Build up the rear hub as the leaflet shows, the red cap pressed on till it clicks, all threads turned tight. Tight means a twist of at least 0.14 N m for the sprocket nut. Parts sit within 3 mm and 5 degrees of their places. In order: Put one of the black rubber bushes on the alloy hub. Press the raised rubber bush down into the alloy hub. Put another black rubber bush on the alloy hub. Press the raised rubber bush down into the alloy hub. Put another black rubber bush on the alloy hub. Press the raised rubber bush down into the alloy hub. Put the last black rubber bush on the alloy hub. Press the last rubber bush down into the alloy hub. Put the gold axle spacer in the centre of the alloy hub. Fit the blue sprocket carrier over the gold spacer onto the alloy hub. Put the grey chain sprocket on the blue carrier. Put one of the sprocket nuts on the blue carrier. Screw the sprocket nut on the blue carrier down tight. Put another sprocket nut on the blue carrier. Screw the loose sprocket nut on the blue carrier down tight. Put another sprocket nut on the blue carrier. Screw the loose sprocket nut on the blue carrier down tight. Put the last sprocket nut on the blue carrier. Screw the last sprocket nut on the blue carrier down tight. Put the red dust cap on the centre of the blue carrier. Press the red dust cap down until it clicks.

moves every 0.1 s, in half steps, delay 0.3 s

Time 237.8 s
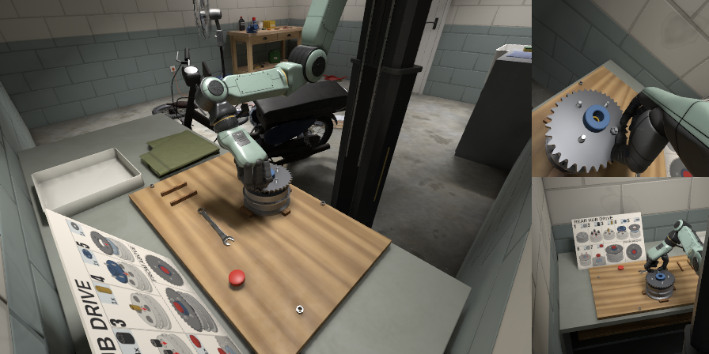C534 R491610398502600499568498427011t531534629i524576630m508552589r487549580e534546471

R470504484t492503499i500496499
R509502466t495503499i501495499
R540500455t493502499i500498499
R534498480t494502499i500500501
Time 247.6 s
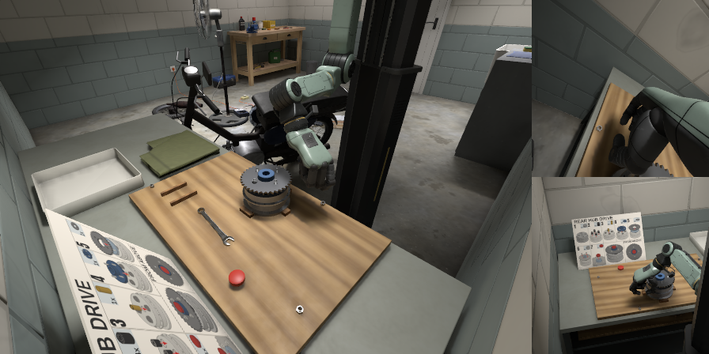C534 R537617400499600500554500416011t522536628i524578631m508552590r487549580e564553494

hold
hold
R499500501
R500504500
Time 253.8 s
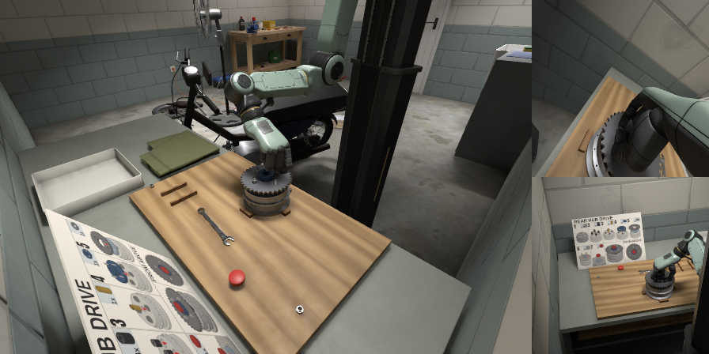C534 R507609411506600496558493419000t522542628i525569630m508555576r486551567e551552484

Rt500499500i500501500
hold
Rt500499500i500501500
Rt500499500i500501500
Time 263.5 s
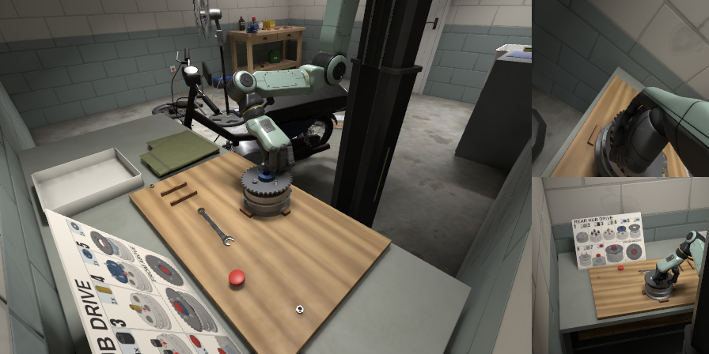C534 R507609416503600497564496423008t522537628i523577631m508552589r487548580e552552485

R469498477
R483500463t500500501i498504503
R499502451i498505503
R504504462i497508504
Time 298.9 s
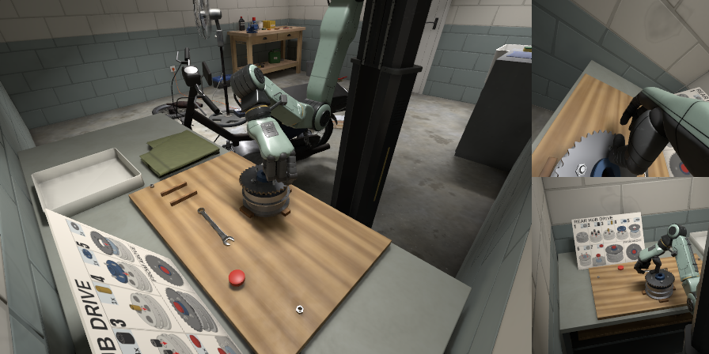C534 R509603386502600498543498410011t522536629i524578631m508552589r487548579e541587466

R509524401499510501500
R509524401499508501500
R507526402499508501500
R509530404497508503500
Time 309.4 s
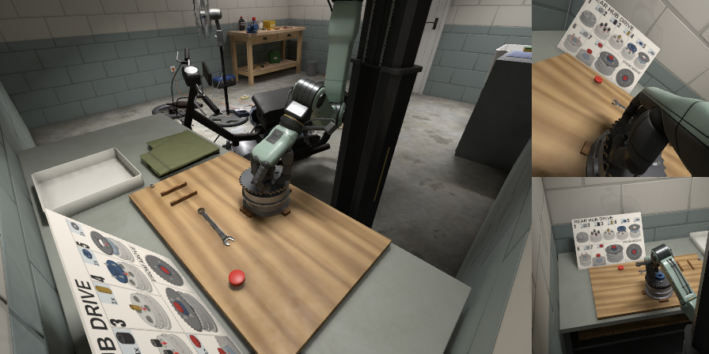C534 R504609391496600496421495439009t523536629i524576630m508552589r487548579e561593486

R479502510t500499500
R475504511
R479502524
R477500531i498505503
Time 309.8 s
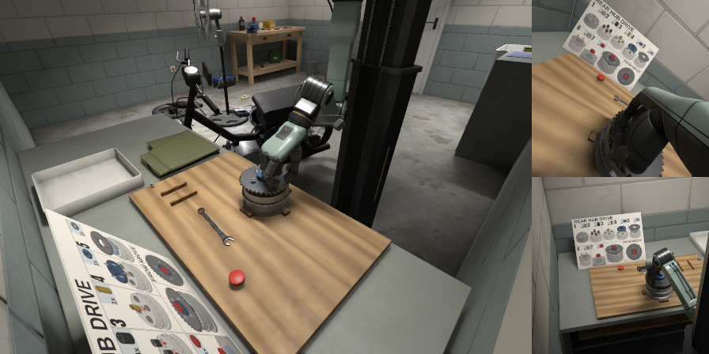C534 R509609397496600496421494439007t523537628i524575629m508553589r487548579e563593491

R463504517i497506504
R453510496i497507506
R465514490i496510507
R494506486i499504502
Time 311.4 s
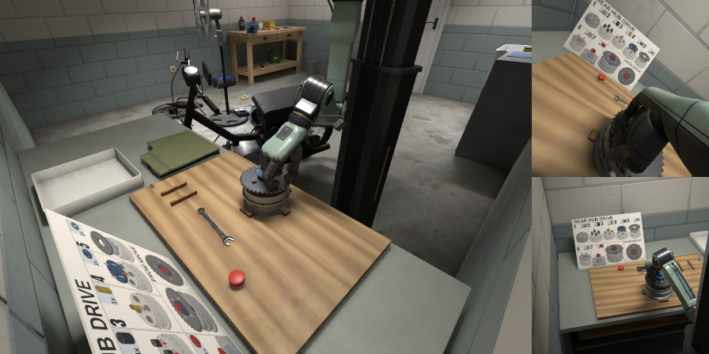C534 R509609397496600497421495439008t523538628i524577631m508553589r487548580e563593491

R480498500
R469500475
R482500470
R504500479
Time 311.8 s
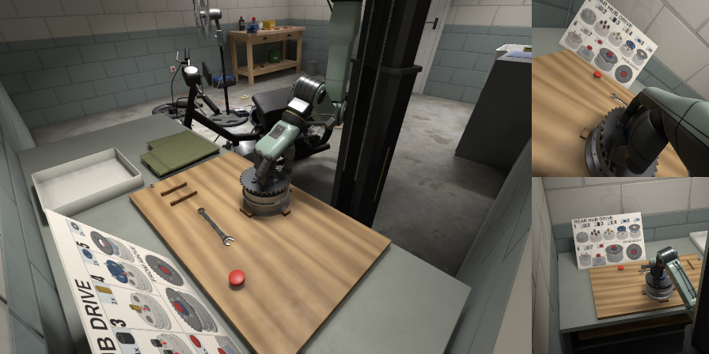C534 R505609401496600497421495439009t522537629i523577631m508553589r487548580e563593491

R513498482t502502499i500501500
R510500476
R501502467t503503498
R499502470t502504498
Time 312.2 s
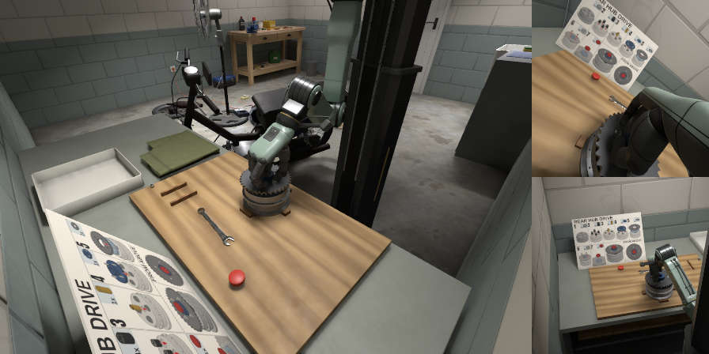C534 R503609396496600497421495439011t520534630i524576631m508553589r487549580e561593487

R524500504t501504498
R549498541
R531498542t499500501
R497500523t499499501
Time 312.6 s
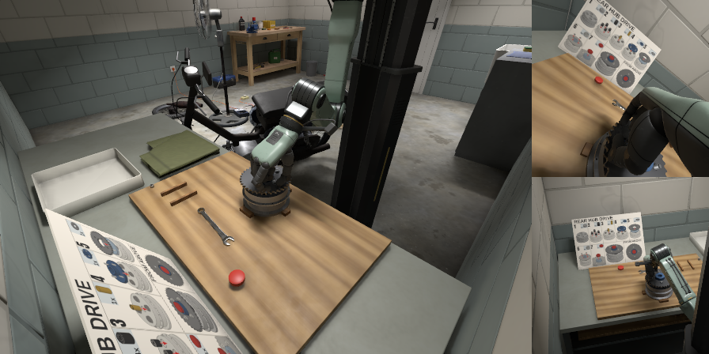C534 R504610391496600497421495439009t523537628i524577631m508553589r487549580e561593486

R477502508
R475504511i499500500
R477500523
R480500531i498504503
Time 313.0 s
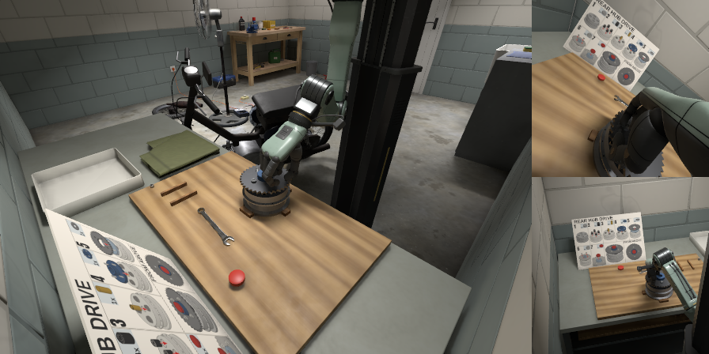C534 R509609397496600496421494439008t523537629i524575630m508553589r487549580e563593491

R480504514i498504503
R486502483
R494500475i500499500
Ri500499499
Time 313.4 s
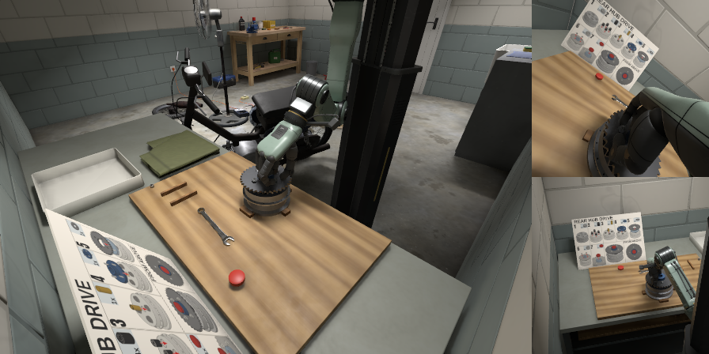C534 R506609400496600497421495439009t522537629i523577631m508553589r487549580e563593492

R503498497
Ri500499499
R497500500
R492502500
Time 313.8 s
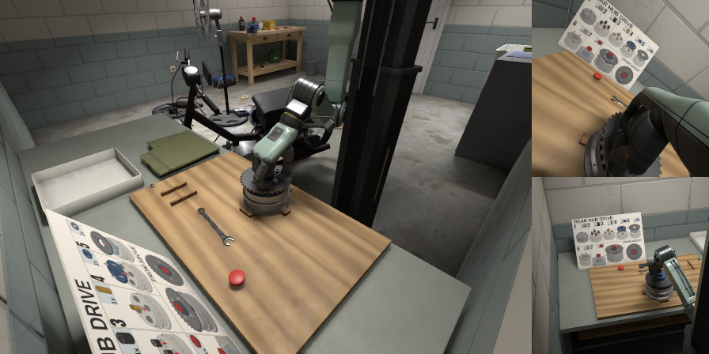C534 R505610397496600497421495439010t522536629i523577631m508553589r487549580e562593489

R487500501
R496500496
R507500482
R504500467
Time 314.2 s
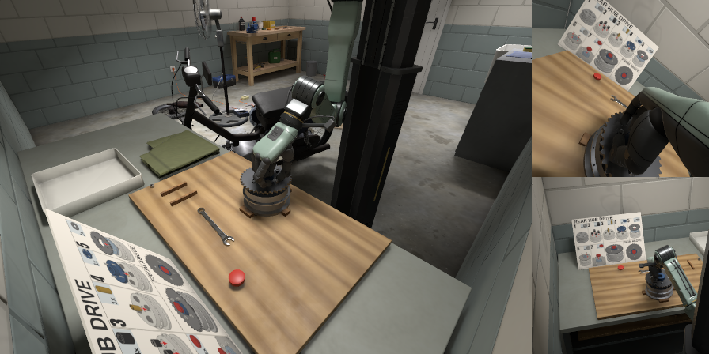C534 R504609397496600497421495439010t522536629i523576630m508553589r487549580e562593489

R503500466t500503499
R527502499t500504499
R551502537
R530500541t501500500
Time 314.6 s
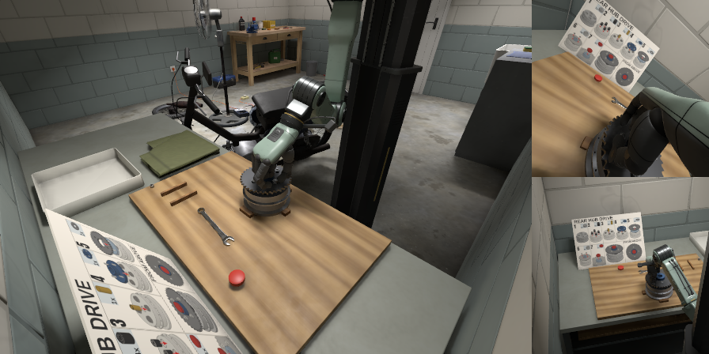C534 R504609393496600497421495439011t522534629i523576630m508553589r487549580e560593485

R494498523t500499500
R479500510
R475504511
R477502523i499503502
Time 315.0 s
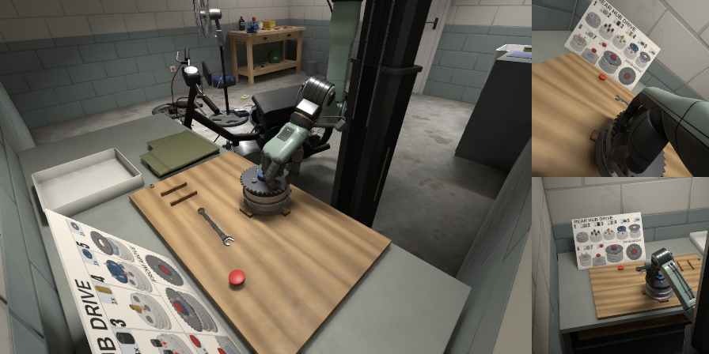C534 R511609398496600496421494439008t522538628i524576630m508553589r487549580e563593492

R479502530i498506503
R465504516i498506504
R452510497i497507505
R465512493i496509507
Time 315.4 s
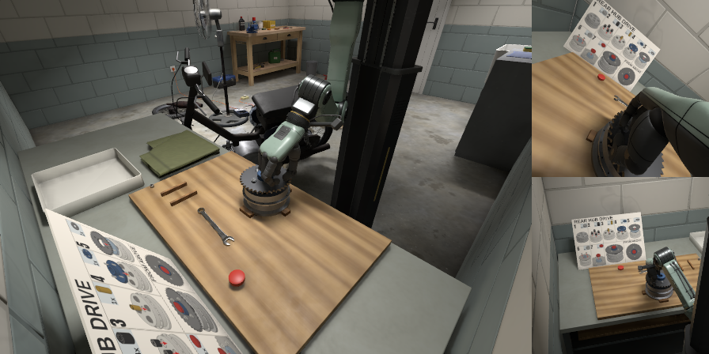C534 R509608398496600496422494438006t522537628i525572627m508553589r487549580e564593492

R489510494i497508505
R511500483i500499499
R514500475
R506500469
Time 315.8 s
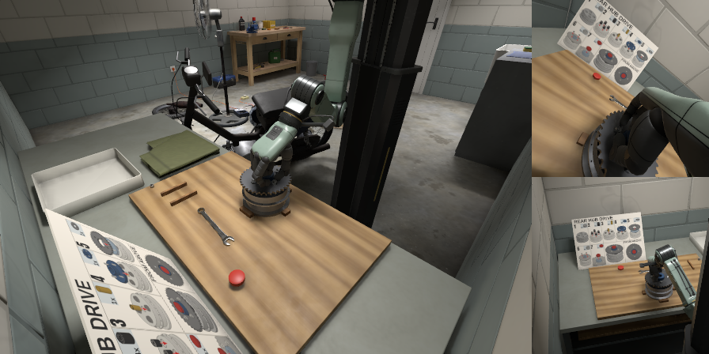C534 R502609397496600497421495439010t522537628i523578632m508553589r487549580e561593488

R501502473i500498499
R525500509
R548500542
R530498541
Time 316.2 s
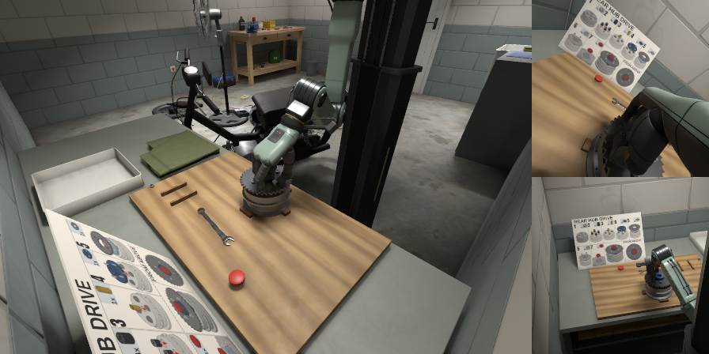C534 R505609393496600497421495439011t522535629i523577631m508553589r487549580e560593486

R494498523
R475504514
R472504514
R479502524i499503502
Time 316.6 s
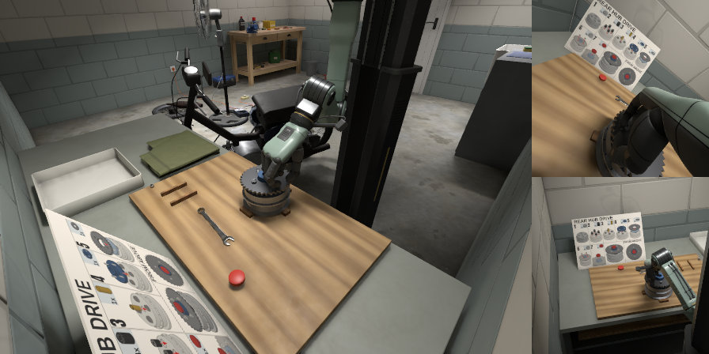C534 R511609397495600497421494439009t522537628i524576630m508553589r487549580e563593492

R477502531i498505503
R463506517i498506503
R451510496i497507504
R465514490i496509506
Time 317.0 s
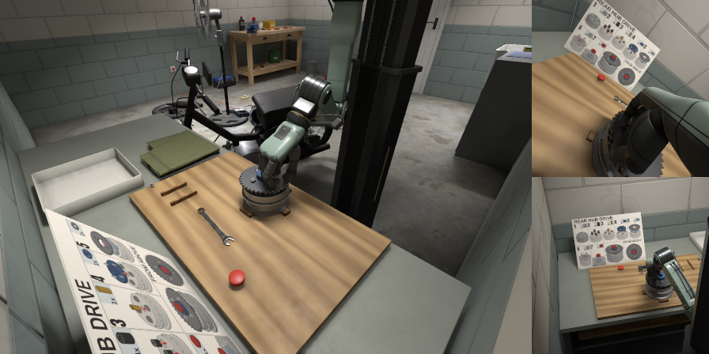C534 R509608398495600496422494437007t522537628i525572628m508553589r487549580e564593492

R487512496i496510507
R510500484i500500501
R513498476i500499500
R504500467i500497498
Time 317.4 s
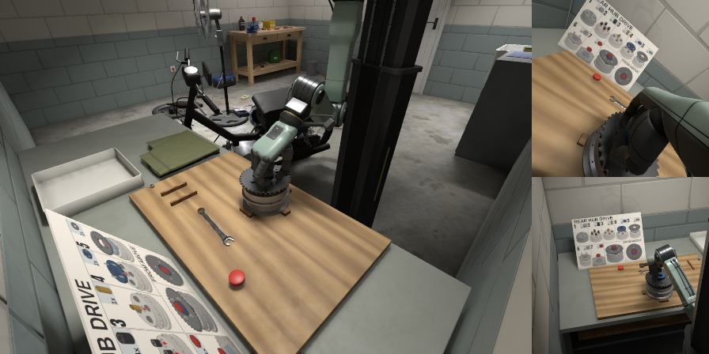C534 R503610397496600498421495439010t522537628i523578631m508553589r487549580e562593489

R500502472t501501500i500498498
R524500507t501502500
R549500541
R531498540
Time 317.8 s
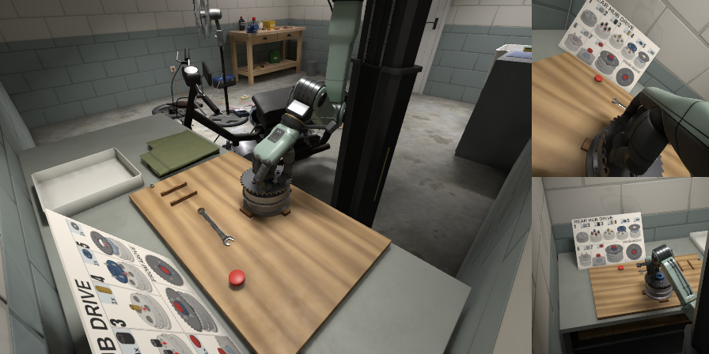C534 R505609392496600497421495439011t522535629i523577631m508553589r487549580e560593485

R494498523
R473504513
R473504513i500500501
R477502523
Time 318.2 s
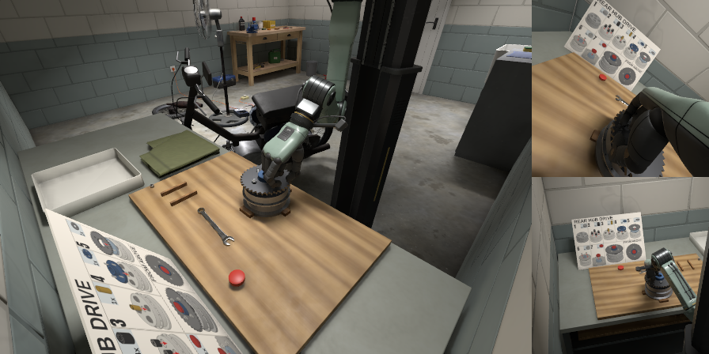C534 R511609397495600497421494439009t523537629i523576630m508553589r487549580e564593492

R480502531i498505504
R476504516i498506504
R473510496
R477512494i497507505
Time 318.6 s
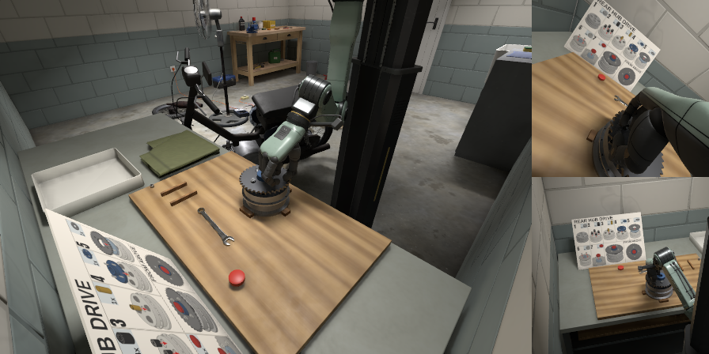C534 R509608398495600496422494438007t523537629i525572628m508553589r487549580e564593492

Ri497508505
Ri497505503
R499500501i499501500
hold
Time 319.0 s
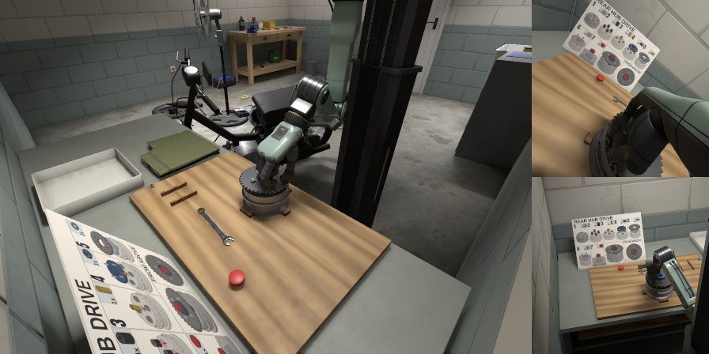C534 R506609397495600498421495438009t523537629i523577632m508553589r487549580e562593490

R484502496i500498499
R470500499i500498499
R482498493i500498499
R503498480i500499499
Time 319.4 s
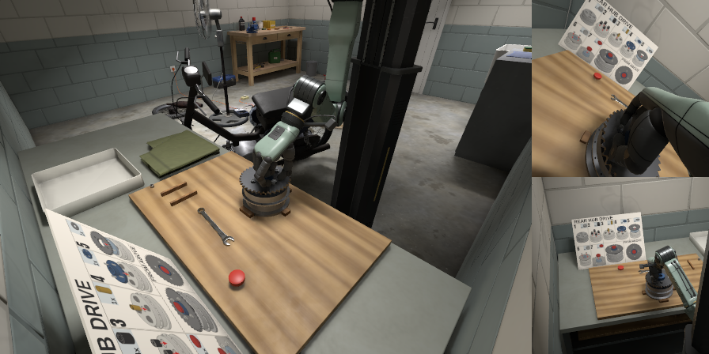C534 R505609398496600497421495439010t523537629i523579632m508553589r487549580e562593489

R507500467t500501499i500499499
R504500465t501503499
R525500497
R545502534t501505498
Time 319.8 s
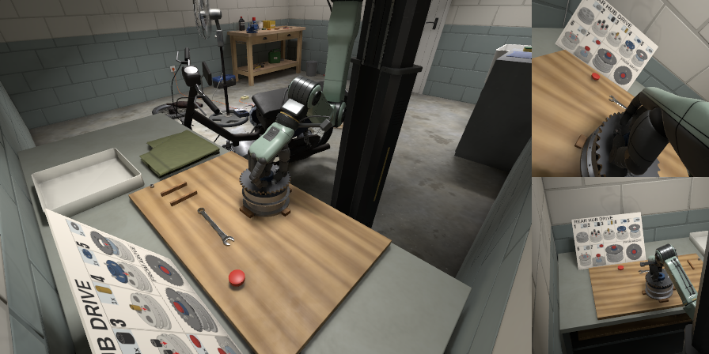C534 R503609395496600497421495439012t521534630i523577631m508553589r487549580e560593486

R528500540t500502499
R497498523t501500500
R477500514t500499501
R475502517i500497499
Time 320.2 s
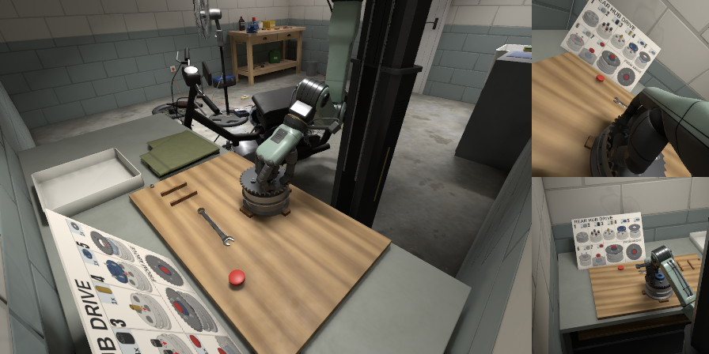C534 R509609397496600497421495439009t522537628i523578631m508553589r487549580e563593491

R483500520
R491498517
R482498496
R469500475
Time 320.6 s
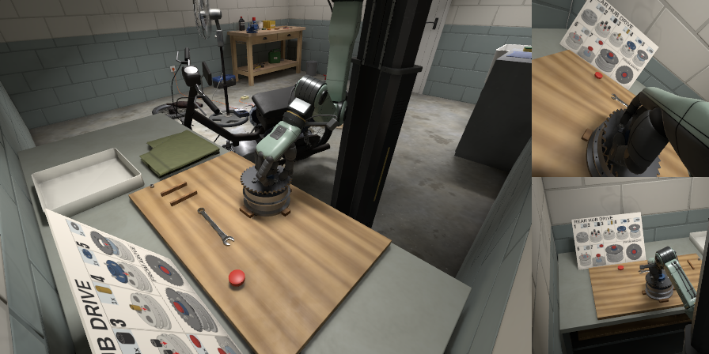C534 R505610400496600497421495439009t523537629i523576630m508553589r487549580e564593492

R480500472
R503500480t499501499i500501500
R513500482
R510500476
